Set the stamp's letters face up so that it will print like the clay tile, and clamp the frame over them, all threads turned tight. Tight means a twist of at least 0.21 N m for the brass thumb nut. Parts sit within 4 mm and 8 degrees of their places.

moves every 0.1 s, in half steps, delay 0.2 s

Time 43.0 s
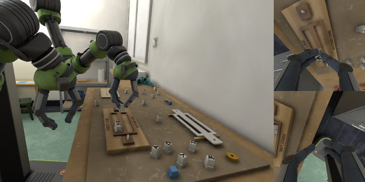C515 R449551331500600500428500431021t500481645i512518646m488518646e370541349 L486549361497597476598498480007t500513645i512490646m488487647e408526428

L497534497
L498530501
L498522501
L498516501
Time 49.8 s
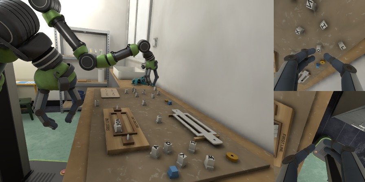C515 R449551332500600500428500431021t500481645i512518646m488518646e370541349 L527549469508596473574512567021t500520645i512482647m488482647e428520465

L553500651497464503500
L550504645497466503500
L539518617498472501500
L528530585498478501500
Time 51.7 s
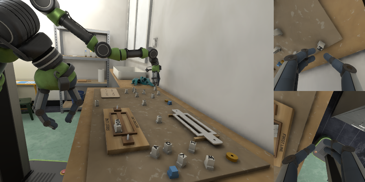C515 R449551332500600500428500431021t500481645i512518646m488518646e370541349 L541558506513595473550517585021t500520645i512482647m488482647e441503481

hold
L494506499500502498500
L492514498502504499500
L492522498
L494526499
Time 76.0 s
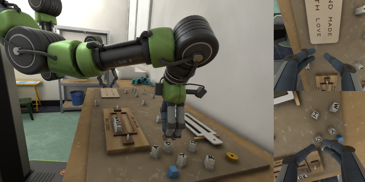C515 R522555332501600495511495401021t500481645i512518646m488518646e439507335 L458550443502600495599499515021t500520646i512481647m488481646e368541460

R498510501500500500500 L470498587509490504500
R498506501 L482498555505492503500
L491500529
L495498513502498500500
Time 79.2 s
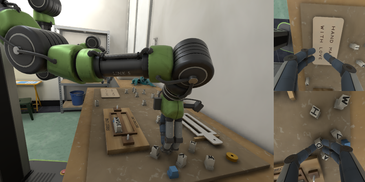C515 R522564332501600495512495401011t500485645i512513647m488513647e439507335 L452549460499600500597501522021t500520646i512481647m488481646e363541461

hold
Rt500503499i500495499m500498500
hold
hold
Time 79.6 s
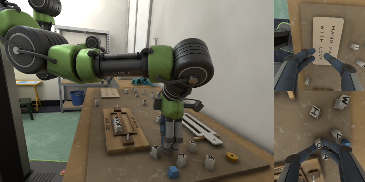C515 R522564331501600495512495401008t500487645i512513647m488511646e439507335 L452549460499600500597501522021t500520646i512481647m488481646e363541461

R498482501500498500500t500503499
R503462503501494496500
R527436507498486483500
R552420513494472467500
R576424525485444451500
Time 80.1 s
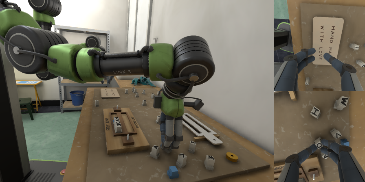C515 R523561332502600495514495401008t500487645i512513647m488510646e439507335 L452549460499600500597501522021t500520646i512481647m488481646e363541461

R586438534475416442500
R581460537463396441500
R568474534452388447500
R548484531443384457500
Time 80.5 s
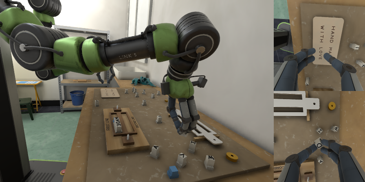C515 R536549335531595492542479412007t500487645i512513647m488510646e442505339 L452549460499600500597501522021t500520646i512481647m488481646e363541461

R531488526436382466500
R511490521432382477500
R495492519429382486500
R475492516428382500500
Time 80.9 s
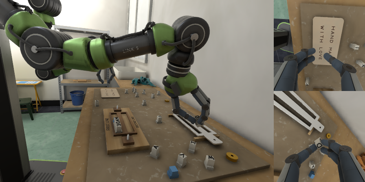C515 R545546340559581494575443466007t500487645i512513647m488510646e440507345 L452549460499600500597501522021t500520646i512481647m488481646e363541461

R459494515425384510500
R438496515426384523500
R419498517428386531500
R397498526434386541500
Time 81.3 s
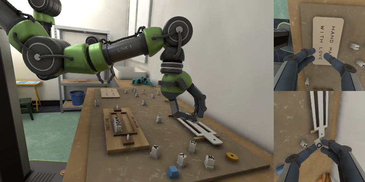C515 R541545343561580503571444543007t500487645i512513647m488510646e435513350 L452549460499600500597501522021t500520646i512481647m488481646e363541461

R378498533440388549500
R363500544450390551500
R352504554462392552500
R349508559477394552500
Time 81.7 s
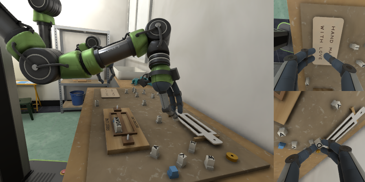C515 R524546347538592504532483593007t500487645i512513647m488510646e426521356 L452549460499600500597501522021t500520646i512481647m488481646e363541461

R351510560486394548500
R367510555492388541500
R388508552496378532500
R414504546497370520500
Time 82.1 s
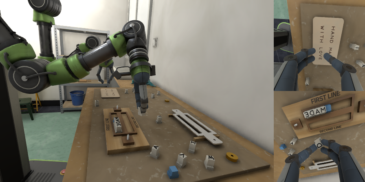C515 R499547357508600504475498597007t500487645i512513647m488510646e412530358 L452549460499600500597501522021t500520646i512481647m488481646e363541461

R438502542500370510500
R454504536500382502500
R466508529500400500500
R477520517500434500500
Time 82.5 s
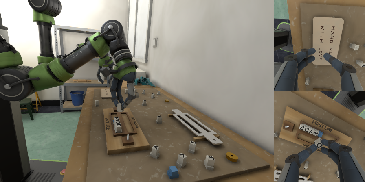C515 R485548365494600502417493556007t500487645i512513647m488510646e400535357 L452549460499600500597501522021t500520646i512481647m488481646e363541461

R488530507
R495534503
R498532501i500495498
R498526500
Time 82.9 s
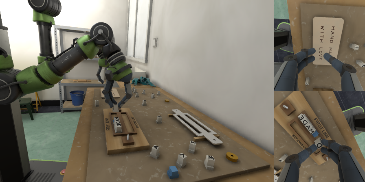C515 R482552368493600500403493522007t500487645i512513647m488510646e394537356 L452549460499600500597501522021t500520646i512481647m488481646e363541461

R498520500
R498512500
R498508500
hold
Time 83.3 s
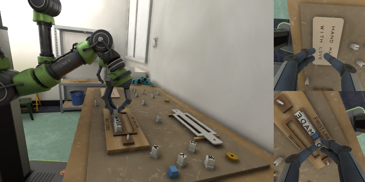C515 R482556368493600500403493522007t500487645i512513647m488510646e393537355 L452549460499600500597501522021t500520646i512481647m488481646e363541461

R498502500
hold
hold
hold
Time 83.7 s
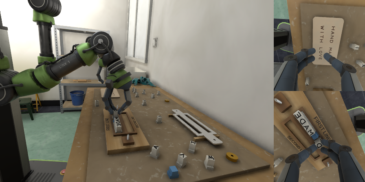C515 R482557368493600500403493522007t500487645i512513647m488510646e392538355 L452549460499600500597501522021t500520646i512481647m488481646e363541461

R499502496500502500500
R501504494500504500500
R501506494
R501506496
R500508498
R499512498
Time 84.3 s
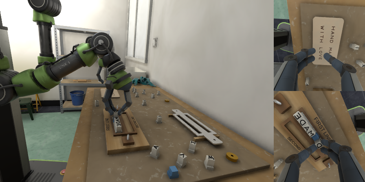C515 R482558367493600500403493523007t500487645i512513647m488510646e392538355 L452549460499600500597501522021t500520646i512481647m488481646e363541461

R498510500500498500500
R498508500500496500500
hold
hold
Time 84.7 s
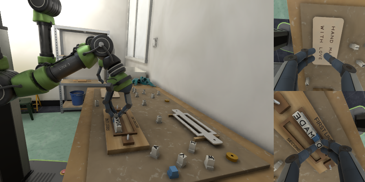C515 R482560367493600500403493523007t500487645i512513647m488510646e392538355 L452549460499600500597501522021t500520646i512481647m488481646e363541461

hold
R498500500t500504499i500493497m500498499
Rt500505499m500497499
Rt500502500i500498500m500499500
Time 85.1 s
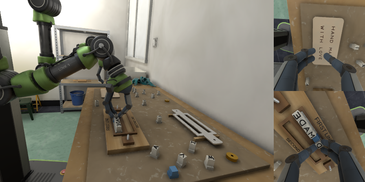C515 R482560367493600500403493522007t500487645i512513647m488509646e391538355 L452549460499600500597501522021t500520646i512481647m488481646e363541461

R498500500t500499500i500501501m500502501
Rt500497500i500502500m500504501
Rt500496499i500503499m500505500
Rt500497500m500504500
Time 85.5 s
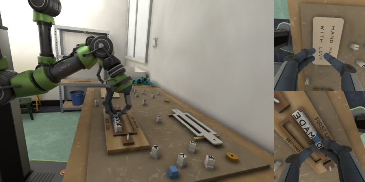C515 R482560367493600500403493522009t500486645i512514647m488510646e391538355 L452549460499600500597501522021t500520646i512481647m488481646e363541461

Ri500503500m500504500
Rm500504500
Rt500499500i500501500m500503500
Rm500502501
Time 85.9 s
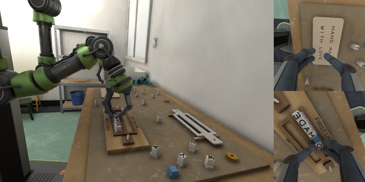C515 R482560367493600500403493522016t500483645i512517647m488514646e391538355 L452549460499600500597501522021t500520646i512481647m488481646e363541461

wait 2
R498482500m500501500
R499466504t500498500i500501500m500502500
R503452530504500501500
R509452562508498502500
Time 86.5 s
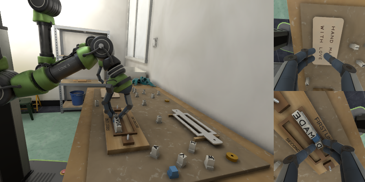C515 R482559367493600500403493522018t500482645i512517646m488517647e392538355 L452549460499600500597501522021t500520646i512481647m488481646e363541461

R515466603514496503500
R522482633519496505500
R525492655521494505500
R528496662524494504500
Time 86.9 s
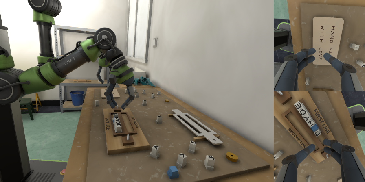C515 R484553378492600505402491520021t500480645i512518646m488518647e399535359 L452549460499600500597501522021t500520646i512481647m488481646e363541461

R525498663524496504500
R525498663524496504500
R525498665523496506500
R527498665524494504500
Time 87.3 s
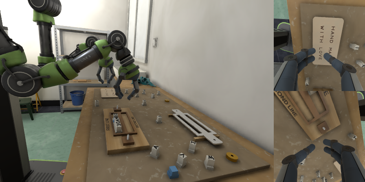C515 R489552405488598517402486516021t500480645i512518646m488519647e407531368 L452550460499600500597501522021t500520646i512481647m488481646e363541461

R527498663524494504500
R527498663524496504500
R527498663523496506500
R525498663523496506500
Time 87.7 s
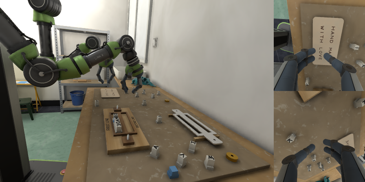C515 R493552433484595528402481511021t500480645i512518646m488519647e415523379 L452550460499600500597501522021t500520646i512481647m488481646e363541461

R526498659523496506500
R525500655523496506500
R523502631519496505500
R517506603516498502500
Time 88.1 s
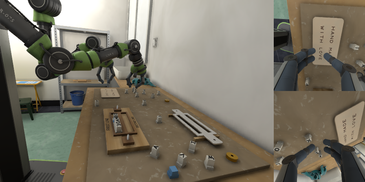C515 R497552460480590539403476505021t500480645i512518647m488519647e424511391 L452550460499600500597501522021t500520646i512481647m488481646e363541461

R509514562510498500500
R505520530
R502522507
R500518500
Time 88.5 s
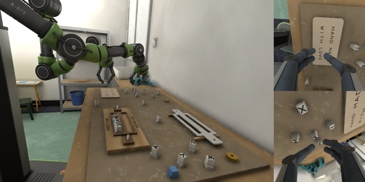C515 R500554477477586546404473501021t500480645i512518647m488519647e428501398 L452550460499600500597501522021t500520646i512481647m488481646e363541461

R499512498
R499506498
hold
hold
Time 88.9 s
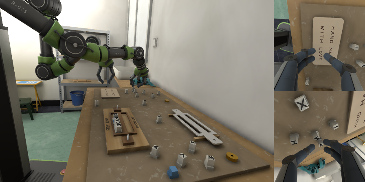C515 R500557478477586546404473501021t500480645i512518647m488519647e429501398 L452550460499600500597501522021t500520646i512481647m488481646e363541461

hold
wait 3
R497498495
hold
hold
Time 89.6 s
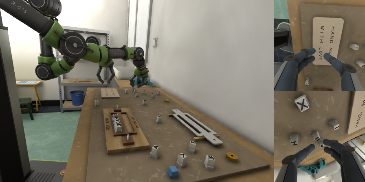C515 R500557478477586546404474501021t500480645i512518647m488519647e428501398 L452550460499600500597501522021t500520646i512481647m488481646e363541461

hold
R496506499500498500500
R496514499500496500500
R496524499
R497528497
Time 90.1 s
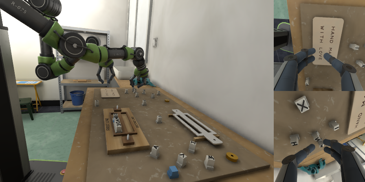C515 R500558478477586546404473501021t500480645i512518647m488519647e428501398 L452550460499600500597501522021t500520646i512481647m488481646e363541461

R499524498
R499516498
R499508498502500499500
hold
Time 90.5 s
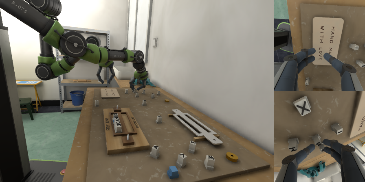C515 R500562478476586546404473500021t500480645i512518647m488519647e429500398 L452550460499600500597501522021t500520646i512481647m488481646e363541461

hold
Rt500503500i500496500m500496500
Rt500504500i500495500m500495500
Rt500504500m500495500
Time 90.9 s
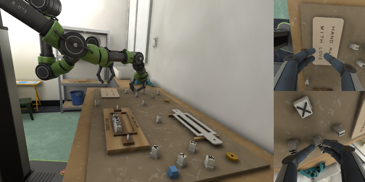C515 R500563478476585547404474499021t500480645i512518646m488518647e429501398 L452550460499600500597501522021t500520646i512481647m488481646e363541461

Rt500504500i500495500m500495500
Rt500504500m500496500
Rt500499500i500499500m500499500
Rt500502499i500498499m500498499
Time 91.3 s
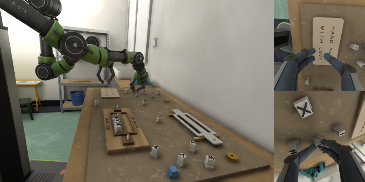C515 R500563478477585547404474499011t500485645i512513647m488513647e429501398 L452550460499600500597501522021t500520646i512481647m488481646e363541461

Rt500503498i500497498
Rt500505499i500496499m500497499
Rt500504499
Ri500496499
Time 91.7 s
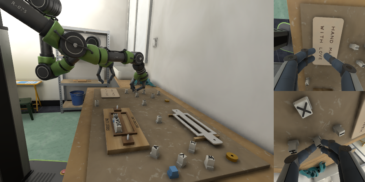C515 R500563478476585547404474499009t500486645i512513646m488510646e429501398 L452550460499600500597501522021t500520646i512481647m488481646e363541461

Ri500495498
hold
hold
R497482497
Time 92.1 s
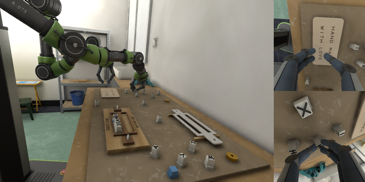C515 R500563478476585547404474499007t500486645i512513647m488509646e429501398 L452550460499600500597501522021t500520646i512481647m488481646e363541461

R497462495
R495430480
R490412458500502500500
R482422417
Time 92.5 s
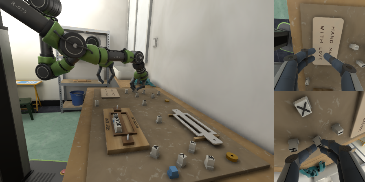C515 R500560477477585547403474499007t500486645i512513647m488509646e428502397 L452550460499600500597501522021t500520646i512481647m488481646e363541461

R475448378500504502500
R470474350497506503500
R469488337499506504500
R467496335499506504500
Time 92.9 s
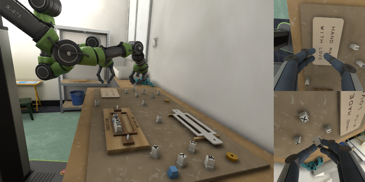C515 R498549464478585547403474501007t500486645i512513647m488508646e423514387 L452550460499600500597501522021t500520646i512481647m488481646e363541461

R467500335500506502500
R467500335498506501500
R467500335498506501500
R467500335
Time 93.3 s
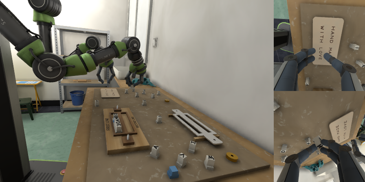C515 R493548437479585548404473506007t500486645i512513647m488508646e414526372 L452550460499600500597501522021t500520646i512481647m488481646e363541461

R467500335499506504500
R467500335
R467500335499506504500
R467500335498506501500
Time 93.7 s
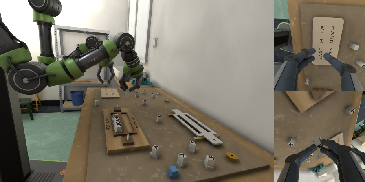C515 R488548409480586548404472509007t500486645i512513647m488508646e407532360 L452550460499600500597501522021t500520646i512481647m488481646e363541461

R468500341498506501500
R472500359498506501500
R478504383
R484516424500502502500
